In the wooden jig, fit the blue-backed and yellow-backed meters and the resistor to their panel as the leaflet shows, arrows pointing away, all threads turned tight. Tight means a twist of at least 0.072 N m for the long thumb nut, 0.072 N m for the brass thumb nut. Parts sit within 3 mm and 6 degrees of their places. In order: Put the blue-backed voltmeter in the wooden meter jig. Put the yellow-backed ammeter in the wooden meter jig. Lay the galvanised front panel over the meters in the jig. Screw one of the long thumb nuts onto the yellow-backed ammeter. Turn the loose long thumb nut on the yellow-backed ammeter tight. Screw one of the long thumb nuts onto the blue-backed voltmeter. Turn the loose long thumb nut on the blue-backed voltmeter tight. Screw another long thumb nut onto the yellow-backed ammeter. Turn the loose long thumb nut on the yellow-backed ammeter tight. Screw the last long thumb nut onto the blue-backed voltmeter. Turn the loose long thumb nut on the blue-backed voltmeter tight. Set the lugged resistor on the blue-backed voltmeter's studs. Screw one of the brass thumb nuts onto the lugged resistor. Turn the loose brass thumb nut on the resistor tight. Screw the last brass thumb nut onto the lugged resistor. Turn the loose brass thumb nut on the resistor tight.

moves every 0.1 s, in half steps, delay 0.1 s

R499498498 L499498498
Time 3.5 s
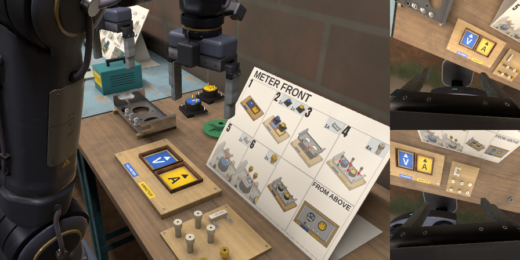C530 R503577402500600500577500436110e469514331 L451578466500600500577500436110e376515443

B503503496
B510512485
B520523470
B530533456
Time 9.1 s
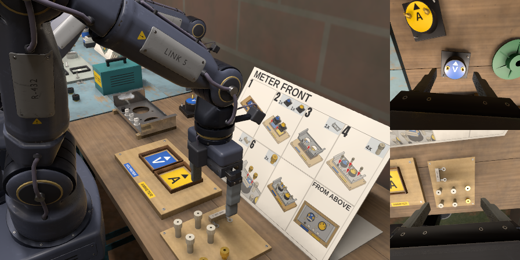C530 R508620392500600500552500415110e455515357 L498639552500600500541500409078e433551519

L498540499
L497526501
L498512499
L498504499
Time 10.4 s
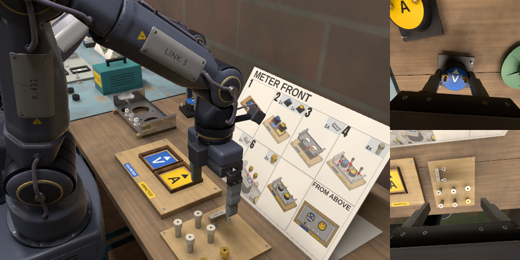C530 R508620392500600500552500415110e455515357 L498648551500600500541500409057e435555520

L497500501500500500490
hold
hold
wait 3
L498484499
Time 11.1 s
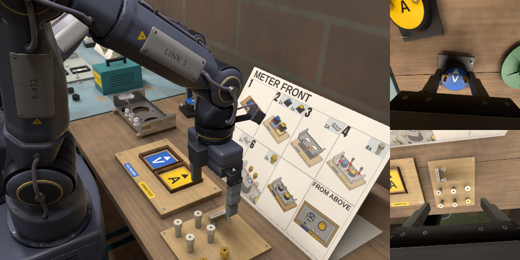C530 R508620392500600500552500415110e455515357 L498648552500600500541500409057e435555520

L498462499
L500428500
L499406494
L494400477
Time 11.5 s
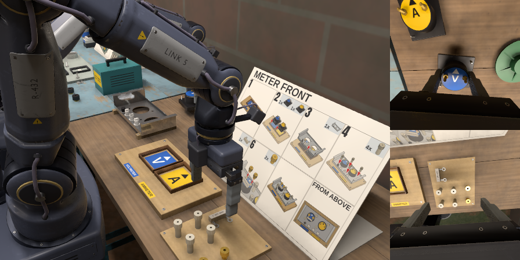C530 R508620392500600500552500415110e455515357 L498638552500600500541500409057e433551519

L486414454500498500500
L477446424
L471480402499496502500
L468496391499494502500
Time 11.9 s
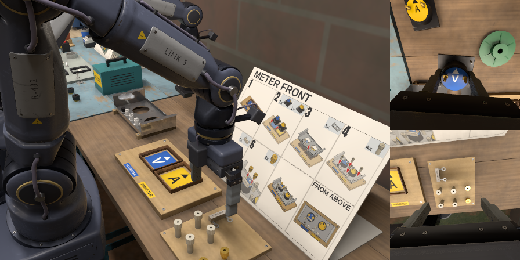C530 R508620392500600500552500415110e455515357 L495624540500600501542500409057e427539513

L468498388
L468498391500496500500
L468498391498496499500
L468498391498496499500
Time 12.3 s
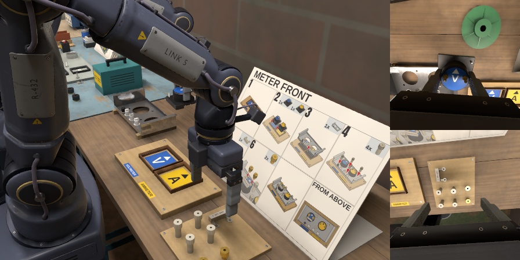C530 R508620392500600500552500415110e455515357 L488624514500600501546500411057e420527503

L468498391499496502500
L468498388499494502500
L468498388
L467498392500496500500
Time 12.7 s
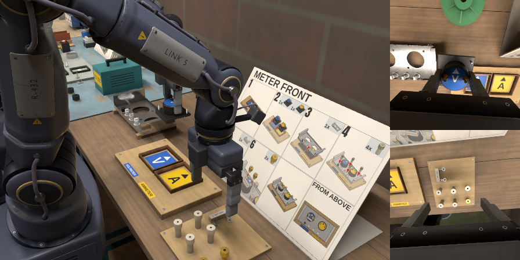C530 R508620392500600500552500415110e455515357 L482624495500600500549500413057e417523496

L467502392500496500500
L471516397498496499500e506492470
L475532413498496499500e518500474
L483540447
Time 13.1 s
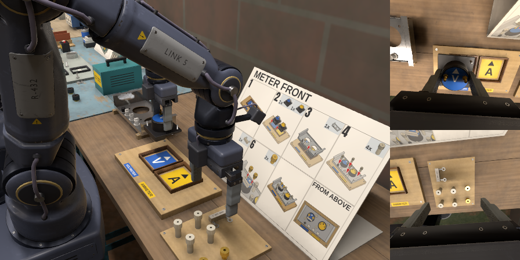C530 R508620392500600500552500415110e455515357 L477627473500600500551500414057e416519489

L491536474
L496520495
hold
hold
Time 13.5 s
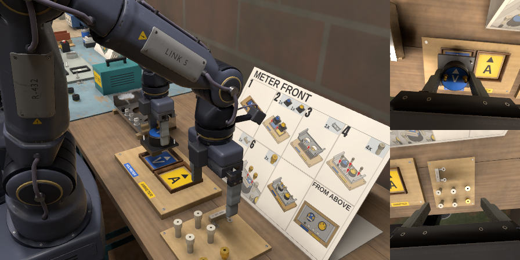C530 R509620392500600500552500415110e455515357 L475633468500600500552500414057e420520486

hold
hold
hold
L499498502
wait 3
L498510499
L498524496
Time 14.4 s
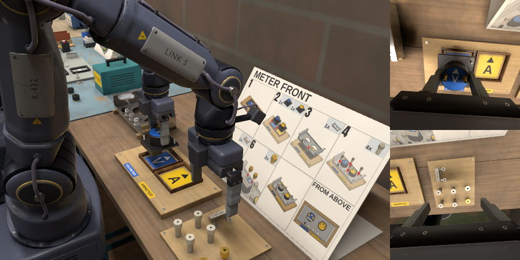C530 R508620392500600500552500415110e455515357 L475633468501600500552500414057e420521486

L499534494500498500500
L499536494
L499530497
L498522499500500500500
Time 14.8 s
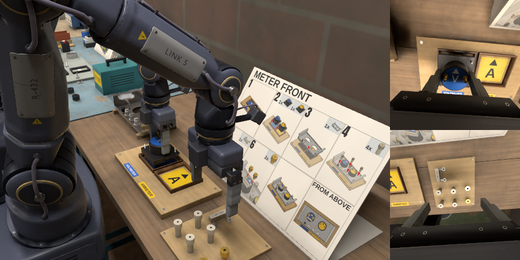C530 R509620392500600500552500415110e455515357 L475640467500600500552500415057e425523485

L498516499
L498514499
L497508501
hold
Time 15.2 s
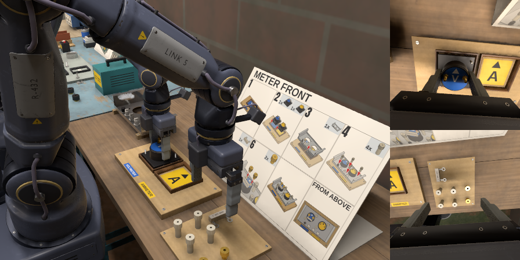C530 R508620392500600500552500415110e455515357 L476644467500600500553500415057e428525484

hold
L497498501
hold
hold
hold
L498498499500500500521
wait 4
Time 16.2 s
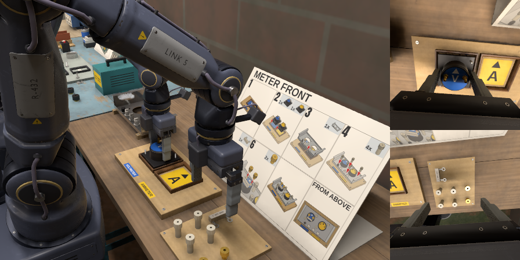C530 R508620392500600500552500415110e455515357 L476644467500600500553500415072e428525484

L499500502
L499494502
L497480501
L498454503
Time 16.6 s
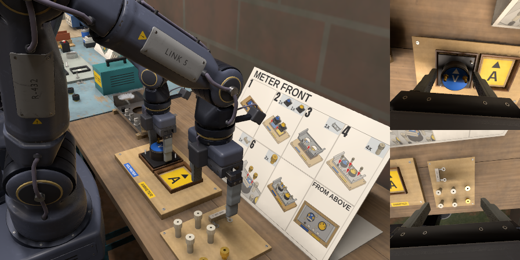C530 R509620392500600500552500415110e455515357 L476643467500600500553500415078e428525484

L500424507
L506412526501500498512
L520432562503498495500
L532462595507496493500
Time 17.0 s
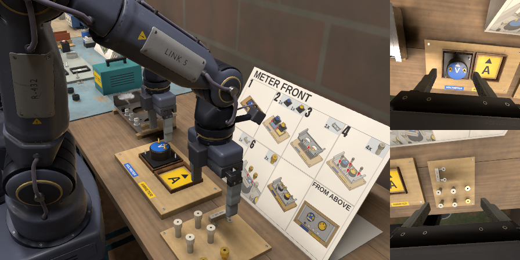C530 R508620392500600500552500415110e455515357 L477628470501600501552500415078e419520486

L536484613507496493500
L538494611507496493500
R498498499 L540498615507496490500
L540498615508496488500
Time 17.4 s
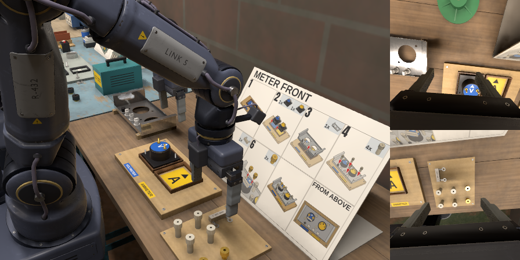C530 R509620392500600500552500415110e455515357 L485625493506600505555501417090e417521492

L539498617508496488500
L538496614508496491500
L538496614508496491500
L538498614507498490500
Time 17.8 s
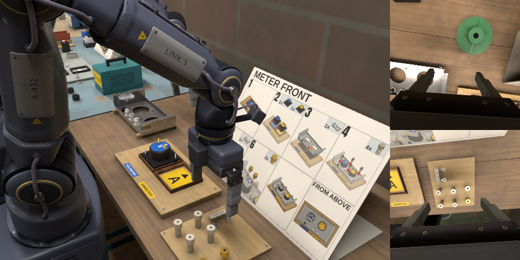C530 R509620392500600500552500415110e455515357 L493625517513599511557502418090e419525499

L538498614508498488500
L538496614508496488500
L538496611507496490500
L539496612507496490500
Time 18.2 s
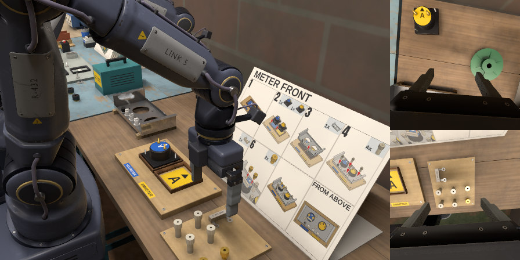C530 R509620392500600500552500415110e455515357 L502624540519597516559501419090e423531506

L540496615508496488500
L541496613508496488500
L538496611507496490500
L538504611507496490500
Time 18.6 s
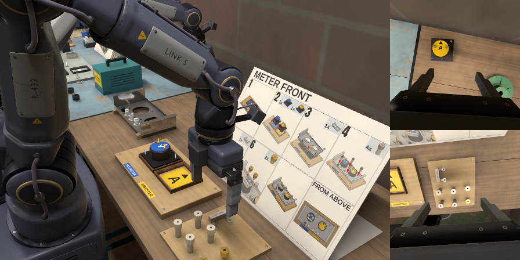C530 R509620392500600500552500415110e455515357 L511624567526594521562501421090e431546517

L536518603507496490500
L530532584507498490500
L516540550
L506534516
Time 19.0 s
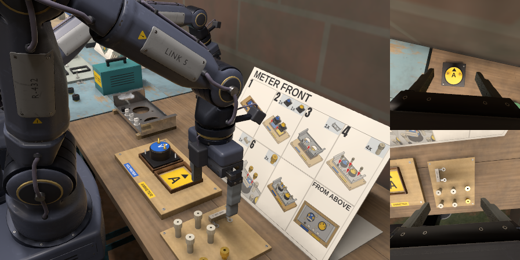C530 R509620392500600500552500415110e455515357 L517629583530592525563500422090e436560522

L502516501
hold
hold
hold
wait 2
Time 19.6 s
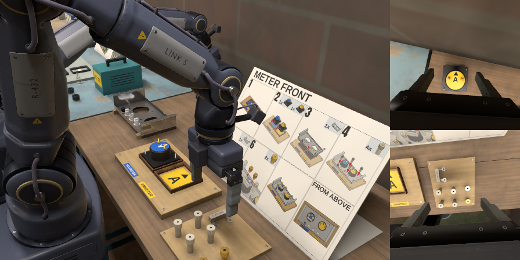C530 R509620392500600500552500415110e455515357 L517632584531592525563500422090e437564524

L498498496
hold
hold
hold
L496506492499500502488
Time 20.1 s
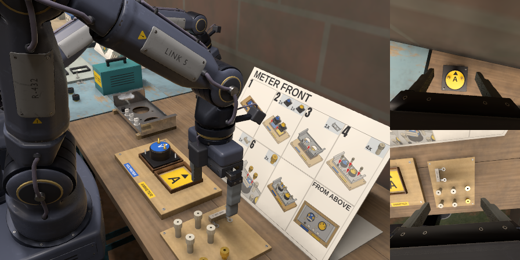C530 R509620392500600500552500415110e455515357 L517632584531592525563500422090e437564524

L492518487499498502500
L494538488
L495552494
L497558498497500501500
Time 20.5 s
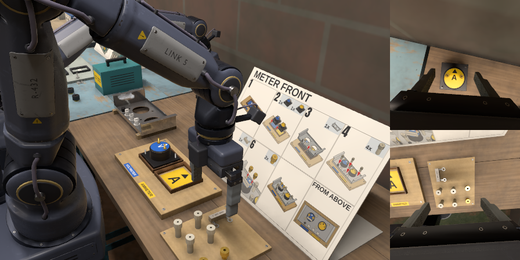C530 R509620392500600500552500415110e455515357 L517638582530592525564500423078e437563523

L498550499
L498536499500500500500
L498520499
L497508498
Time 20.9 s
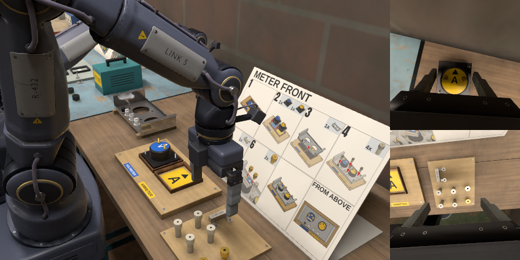C530 R509620392500600500552500415110e455515357 L517647582529592524564500423078e438569525

hold
L498498499
L498498499500500500460
L498498499500500500460
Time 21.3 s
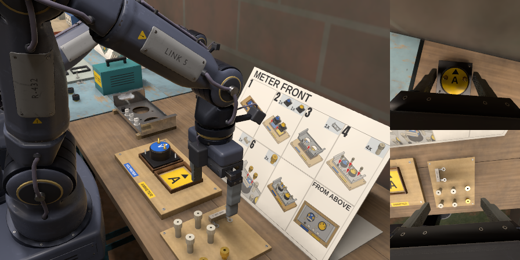C530 R509620392500600500552500415110e455515357 L516648582529592524564500423078e438569525

L498498499500500500460
hold
L498500499500500500460
L498500499500500500460
L498500499500500500490
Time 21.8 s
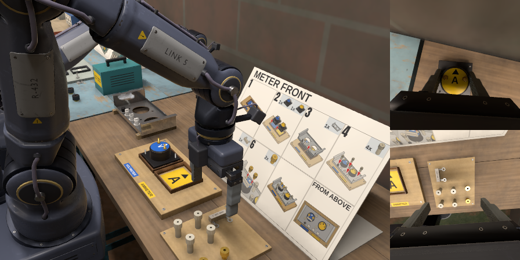C530 R509620392500600500552500415110e455515357 L516648582529592524564500423057e438569525

L498500499500500500490
L498500499500500500490
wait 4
L498482499
L498462499
L500424500
L497400493
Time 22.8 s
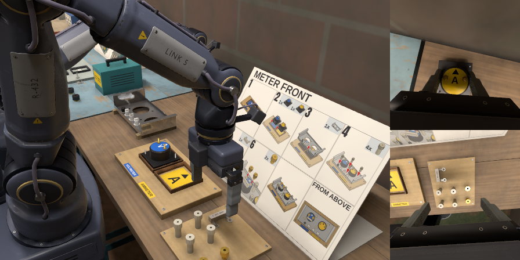C530 R509620392500600500552500415110e455515357 L517645582529593524564500423057e438568524

L494396474
L489418446500502500500
L482452417
L478480395500504500500
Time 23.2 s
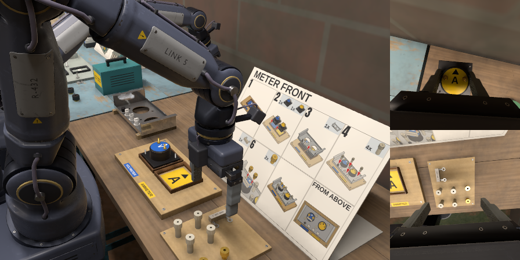C530 R509620392500600500552500415110e455515357 L516627577530592524563500423057e434555520

L476496386e470428460
L477498385500504500500
L477498385
L476498384499504502500
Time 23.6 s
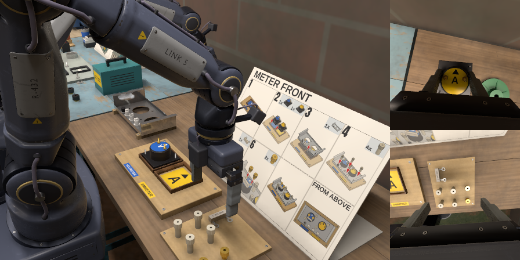C530 R509620392500600500552500415110e455515357 L511624555531592524562500421057e428538512

L477498382499504502500
L476498384
L477498385500504500500
L476498384
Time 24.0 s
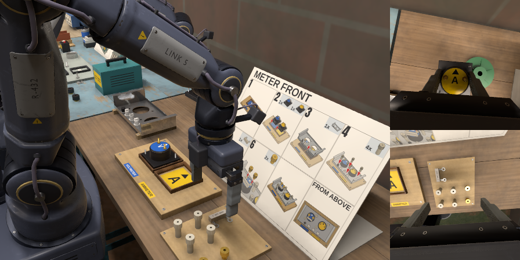C530 R509620392500600500552500415110e455515357 L507624531531592523560500420056e424529500

L476498384499504502500
L476498386499504502500
L477498385
L476500386500504500500
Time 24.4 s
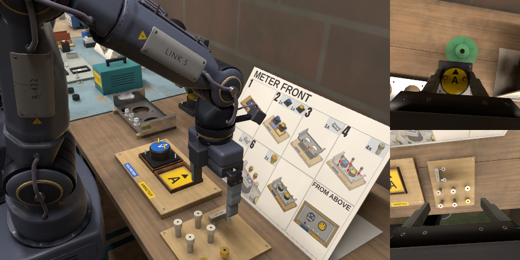C530 R509620392500600500552500415110e455515357 L503624507531592522557500418056e422522489

L477498382
L477498385500504500500
L478498388
L475500388498504499500
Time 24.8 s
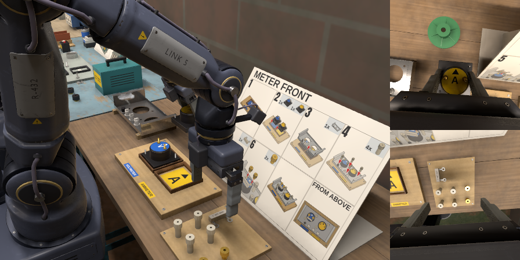C530 R509620392500600500552500415110e455515357 L498624484532592522556501417056e420519476

L475500385
L478502388500504500500
L477516392
L480532406499504502500
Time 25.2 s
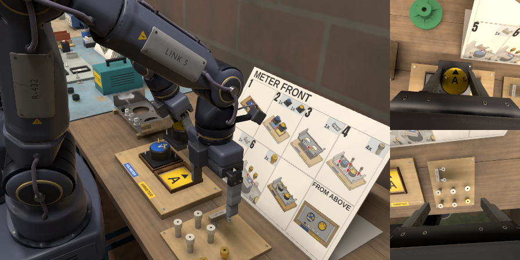C530 R509620392500600500552500415110e455515357 L494624460532592521554500416056e419517463

L487540442
L494536474
L495522497
L497506501
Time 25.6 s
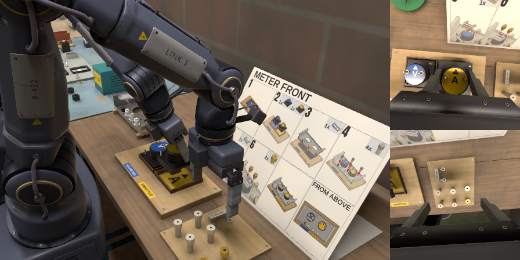C530 R509620392500600500552500415110e455515357 L491632447532593520552501415056e422520453

hold
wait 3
L496498502
hold
hold
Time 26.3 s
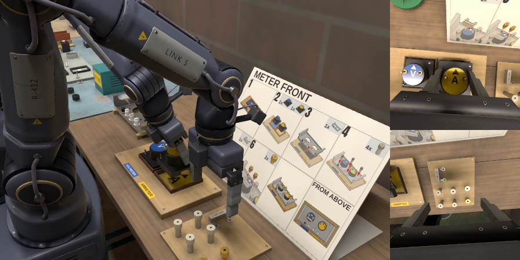C530 R509620392500600500552500415110e455515357 L491633447532593520552500415056e423520453

L499498502
hold
hold
L497510501
L497522501
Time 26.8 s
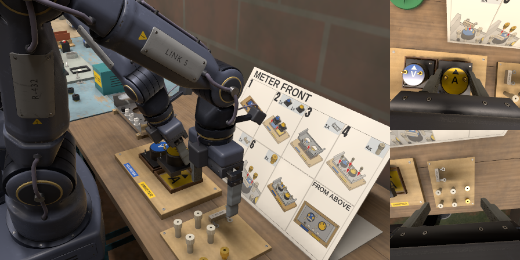C530 R509620392500600500552500415110e455515357 L491633447532593520552500415056e423521452

L497532501
L497534501
L497530501
L497524501
